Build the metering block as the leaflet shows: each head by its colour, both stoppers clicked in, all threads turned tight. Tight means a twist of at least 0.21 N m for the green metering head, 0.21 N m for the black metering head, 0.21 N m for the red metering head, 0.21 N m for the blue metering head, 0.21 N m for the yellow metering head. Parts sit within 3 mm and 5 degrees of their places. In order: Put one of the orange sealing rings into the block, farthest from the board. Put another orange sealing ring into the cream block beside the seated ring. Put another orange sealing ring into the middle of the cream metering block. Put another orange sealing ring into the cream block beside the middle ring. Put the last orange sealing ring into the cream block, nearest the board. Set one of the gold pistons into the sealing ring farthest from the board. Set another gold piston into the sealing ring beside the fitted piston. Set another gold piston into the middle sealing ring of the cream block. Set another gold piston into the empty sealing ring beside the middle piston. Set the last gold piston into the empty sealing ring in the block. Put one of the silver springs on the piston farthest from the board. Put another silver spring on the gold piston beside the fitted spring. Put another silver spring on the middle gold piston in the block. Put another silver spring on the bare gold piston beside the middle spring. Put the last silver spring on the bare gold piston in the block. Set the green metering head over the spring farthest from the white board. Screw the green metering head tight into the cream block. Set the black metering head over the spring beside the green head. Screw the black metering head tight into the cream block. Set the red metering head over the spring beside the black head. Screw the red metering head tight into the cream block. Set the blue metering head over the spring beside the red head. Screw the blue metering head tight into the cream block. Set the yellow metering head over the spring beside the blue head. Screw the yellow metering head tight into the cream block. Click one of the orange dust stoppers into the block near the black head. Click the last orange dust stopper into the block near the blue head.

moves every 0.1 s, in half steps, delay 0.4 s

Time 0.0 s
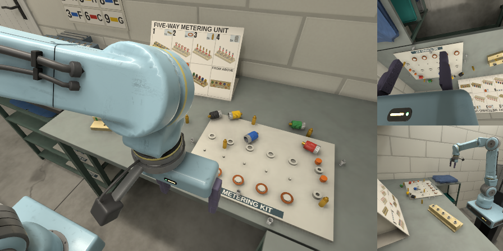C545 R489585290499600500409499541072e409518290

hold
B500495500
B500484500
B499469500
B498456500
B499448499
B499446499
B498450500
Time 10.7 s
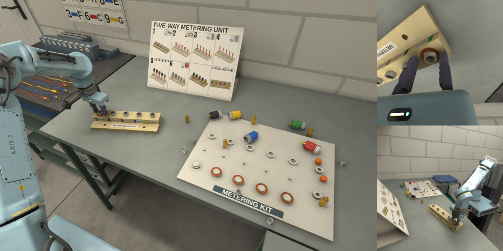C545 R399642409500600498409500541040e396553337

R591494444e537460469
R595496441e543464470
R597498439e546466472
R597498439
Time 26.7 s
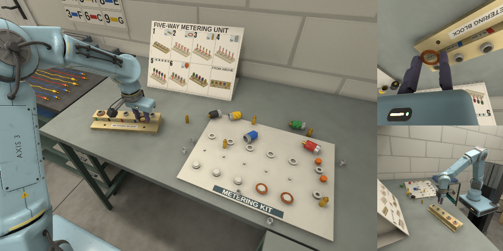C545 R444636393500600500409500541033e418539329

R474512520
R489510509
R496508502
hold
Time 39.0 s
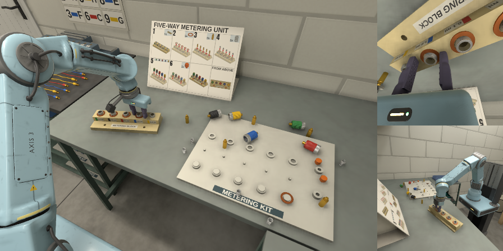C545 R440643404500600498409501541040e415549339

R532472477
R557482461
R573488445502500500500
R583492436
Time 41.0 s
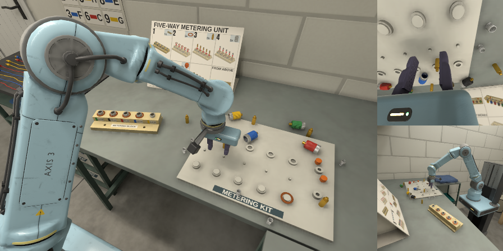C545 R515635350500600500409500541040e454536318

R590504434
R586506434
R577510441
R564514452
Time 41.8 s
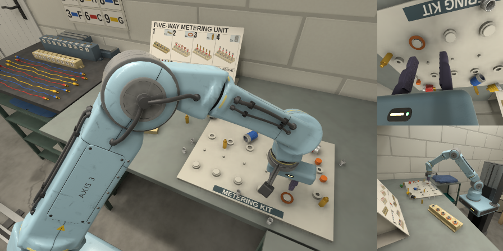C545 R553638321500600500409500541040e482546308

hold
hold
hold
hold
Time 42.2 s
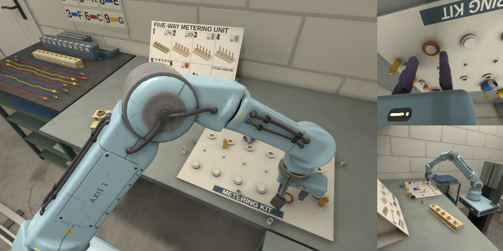C545 R558643318500600500409500541040e488550307

hold
R498510500498500502500
R496518500
R498522502
R500520500
R502516500
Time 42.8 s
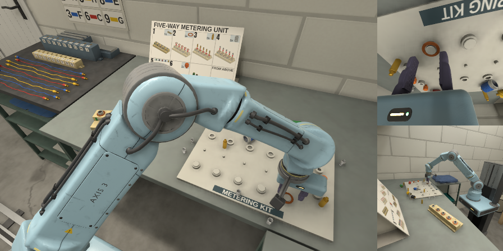C545 R558643318500600500409500541040e488550307

R502508500
R502504500
hold
hold
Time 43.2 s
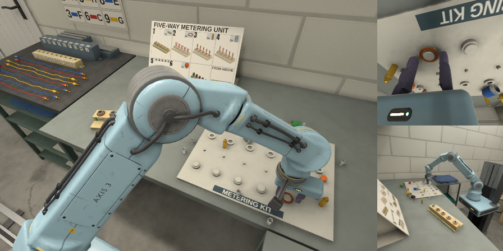C545 R557647318499600499409499541040e489552308

hold
R500498500500500500491
hold
R500500500
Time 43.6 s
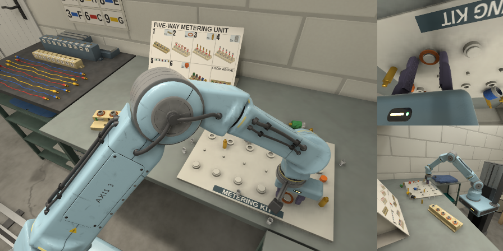C545 R558649318499600499409499541040e490553308

hold
R500490500
R500472500500500500497
R487458509e476480506
R466456527
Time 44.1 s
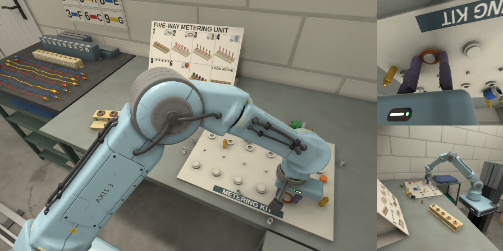C545 R558648318499600499409499541033e490553308

R444464547
R427476561500500498500
R414486572
R409490577
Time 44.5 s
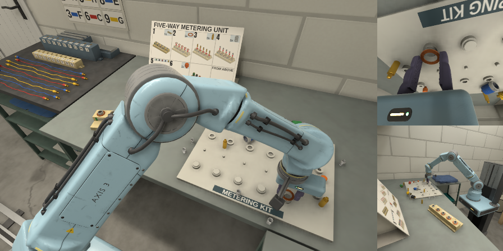C545 R557643318499600500409499541033e487550308

R410494574
R409498577
R407498577
R410498574e438490526
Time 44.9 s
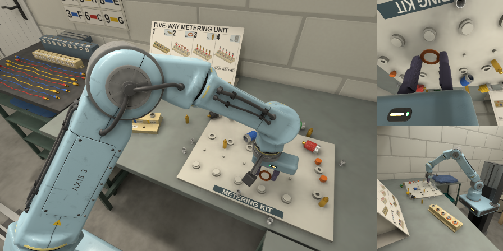C545 R541637331500600499409500541033e474543312

R410498574502500502500e440494525
R408500575
R409500577
R410500576
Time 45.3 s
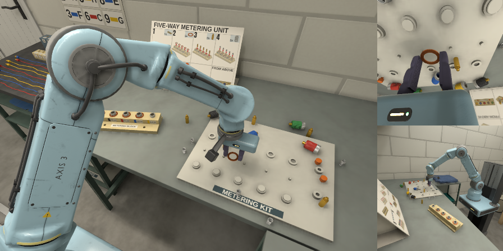C545 R521636348500600499409501541033e460539317

R409502577
R408502575
R408500575
R410500574
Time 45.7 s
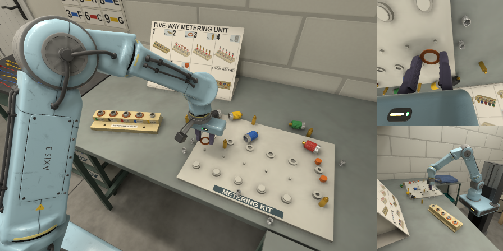C545 R501636364500600500409500541033e447538323

R410502576e449520531
R414502572e449524533
R420502565
R433502556
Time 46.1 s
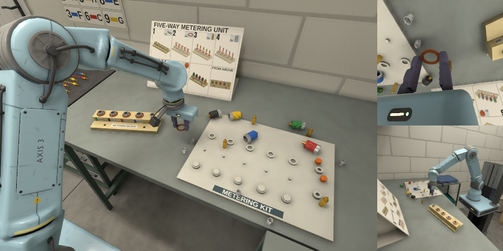C545 R480636380500600500409500541033e436539328

R450506543
R468510527
R483512514
R494510505
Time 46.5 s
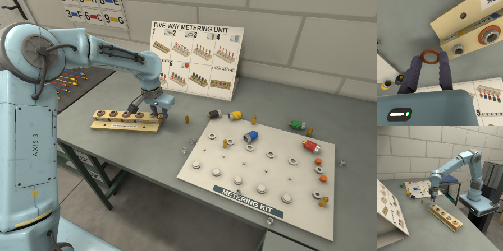C545 R461636396500600500409500541033e426544335

R500506500
hold
hold
hold
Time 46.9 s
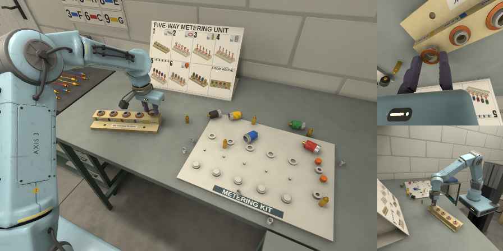C545 R453638403500600500409500541033e422548338

R502504500
R502508500
R502512500
R500514500
R500512500
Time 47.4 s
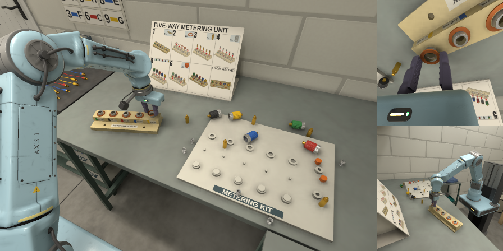C545 R453639403500600500409500541033e422548338

R500508500
R500506500
R500504500
R500502500
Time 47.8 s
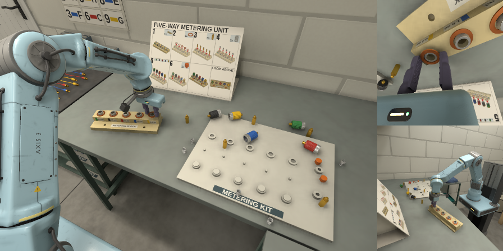C545 R453642403500600500409500541033e422549339

hold
hold
R500500500500500500507
hold
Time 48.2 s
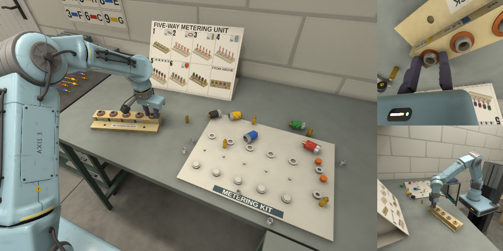C545 R453643403500600500409500541033e422549340

hold
hold
R500498500
R498494502
R500484502
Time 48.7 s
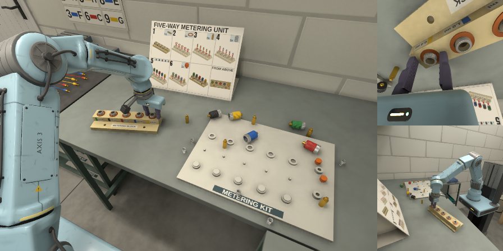C545 R453643403500600500409500541040e422549340

R506472499
R528470497
R558480497
R584490496
R602496497502500500500
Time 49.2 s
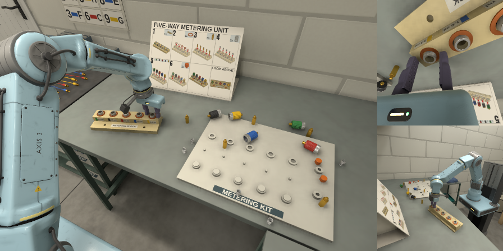C545 R453642403500600500409500541040e422549339

R604500495
R596502495500500500500
R574506497
R550512498
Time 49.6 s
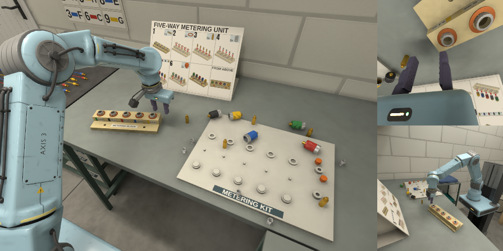C545 R465637402500600500409500541040e429548339

R528512497e513514509
R512510499
R502508500
hold
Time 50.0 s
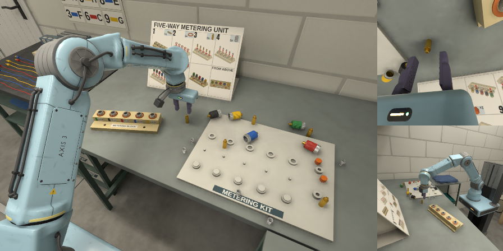C545 R485637402500600500409500541040e441553341

hold
hold
hold
R498514500498500500480
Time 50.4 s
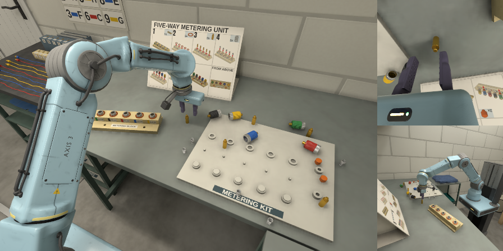C545 R489640402500600500409500541040e443555342

R498528500
R498534502
R500530500
R502520500
R504510498
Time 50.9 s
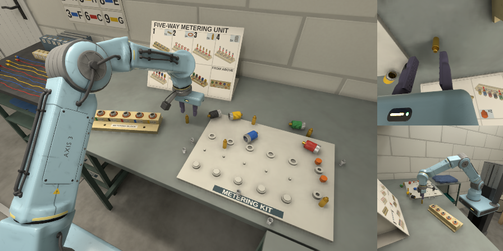C545 R489641401500600500409500541038e443555342

hold
hold
hold
R500500500500500500491
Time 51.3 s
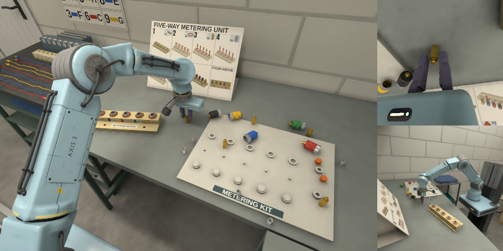C545 R488647402500600499409500541020e444558344

hold
hold
hold
R500490500
R500472500500500500497
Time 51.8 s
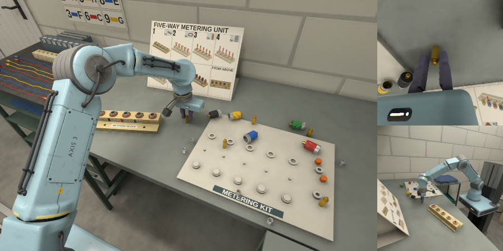C545 R489647401500600499409500541018e444558344

R492452501
R480438502
R452440506
R421452509
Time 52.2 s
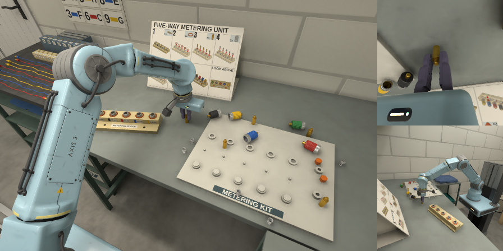C545 R489647401500600499409500541013e444558344

R396468509
R388482510
R386490510e431482488
R386494510e431488488
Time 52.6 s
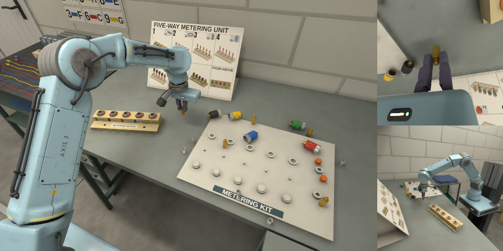C545 R486636402500600500409500541013e440552340

R384498510
R386500510
R386500510
R386500510
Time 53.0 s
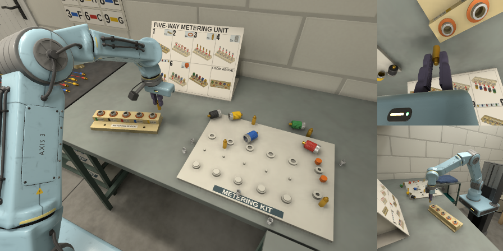C545 R460630404500600500409500541013e426546337

R389502512
R388502510
R400502509502500502500
R416502508
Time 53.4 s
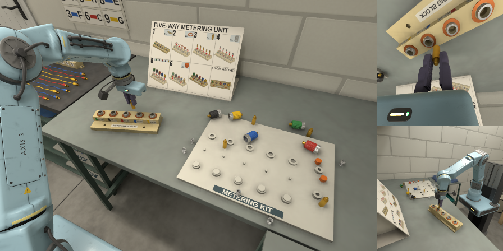C545 R434630406500600499409501541013e412545334

R438506506e464512501
R460512504
R480512502
R492510501
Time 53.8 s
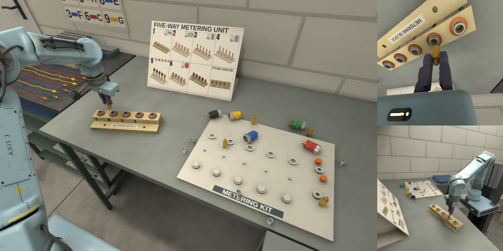C545 R411630408500600500409500541013e401546333

R498506500
hold
hold
hold
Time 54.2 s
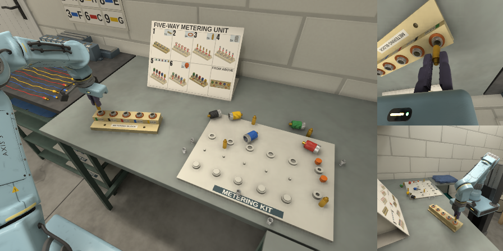C545 R401632408500600500409500541013e396548333

R502504500
R502510498500500502500
R502514498
R500514500
R498516500
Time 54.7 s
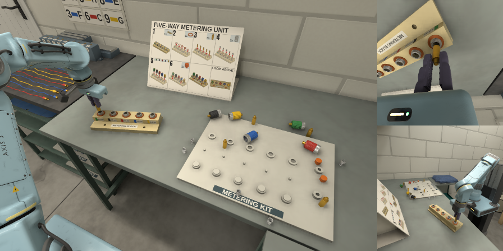C545 R401633408500600500409500541013e396549333

R500518500
R500518500
R500516500
R500512500
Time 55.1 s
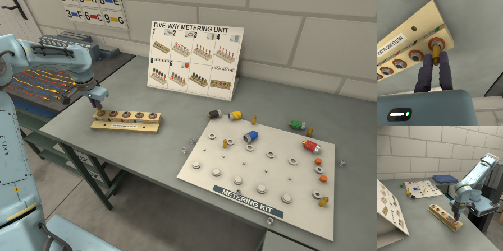C545 R401635408499600500409499541013e396549334

R500506500
R500502500
hold
hold
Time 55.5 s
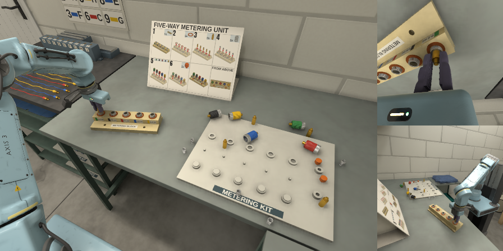C545 R401639408499600500409499541013e396551335

R500500500500500500507
hold
hold
hold
R500498500
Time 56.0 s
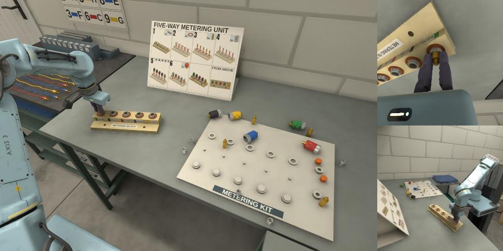C545 R401640408499600500409499541013e396551336

R498496502
R500484500
R502468498
R521462492
R553470483
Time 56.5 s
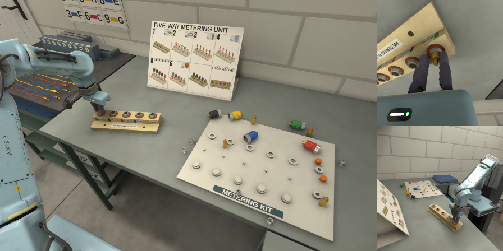C545 R401640408499600500409499541020e396551335

R582480471500500498500
R599486463
R609492460
R613496460
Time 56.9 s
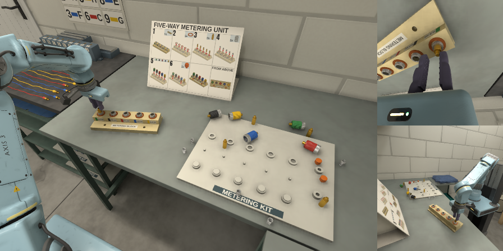C545 R402634408499600501409499541020e397548333

R615496458e549480486
R613496458
R615498458
R615498460
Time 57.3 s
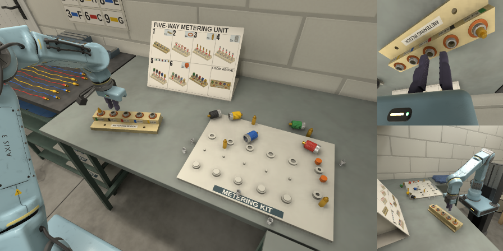C545 R423631401500600501409499541020e407541329

R613500460
R613500460
R615500458500500498500
R613500458
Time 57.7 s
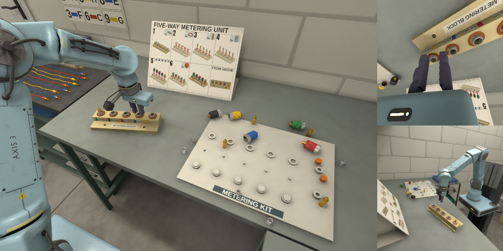C545 R449630391499600501409499541020e419538327

R613502458e555510503
R615502458
R613504460
R611504460
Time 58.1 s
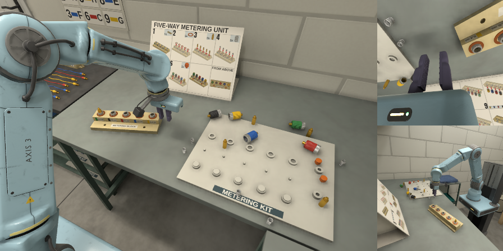C545 R474630383500600501409499541020e432537326

R605506462
R591508466498500498500
R570514474
R545522484
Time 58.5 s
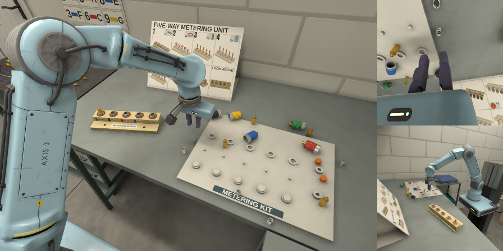C545 R499631374500600501409499541020e446539326

R523524492
R508514497
R500506500
hold
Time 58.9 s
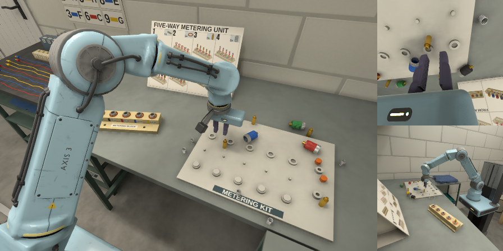C545 R519633367500600500409500541020e458544326

hold
R500500500
hold
R500508500500500502500
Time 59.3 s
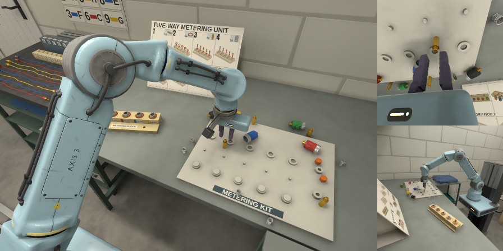C545 R522636365500600500409500541020e461546327

R500520500498502502500
R500530500496502502500
R500532500498500502500
R502526500
R502516500
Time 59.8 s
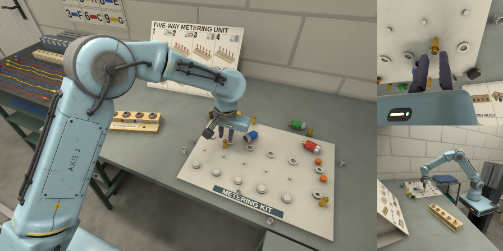C545 R522638365499600500409500541020e461546327

R500506500
R500502500
hold
R500500500
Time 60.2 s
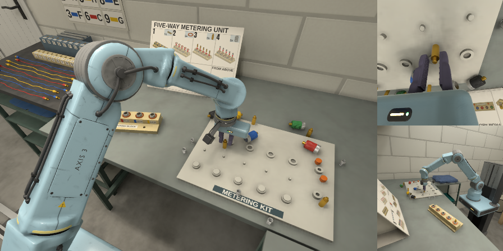C545 R522644365498600498409499542020e463550329

hold
R500500500500500500491
hold
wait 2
R500490500
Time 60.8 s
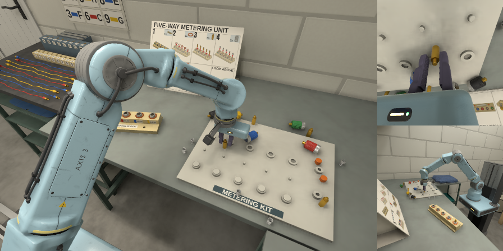C545 R522644365498600498409499541020e464550329

R500472500500500500497
R488456503
R471448511e463474491
R444452523502500498500
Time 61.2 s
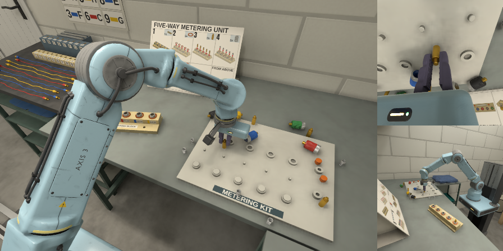C545 R522644365498600498409499542013e464550329

R419466533
R403480539502500500500
R397488541
R393492542
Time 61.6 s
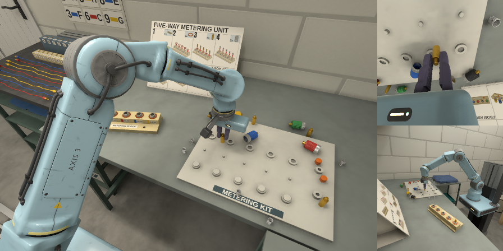C545 R519636366498600499409499541013e460546327

R393496542
R395498542
R393496542e436494506
R391498542
